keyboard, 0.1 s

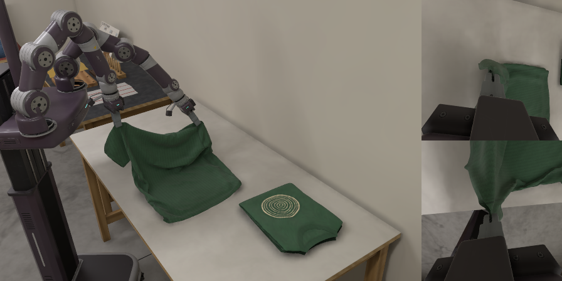R -456 823 1617, 3 100 3, 60 1 -80, 3. L -125 945 1824, 49 87 -2, 36 -22 -91, 3. Base. Camera 1137, -3 50 87, 100 6 0

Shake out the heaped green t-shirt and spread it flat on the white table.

R> z2 L> x1
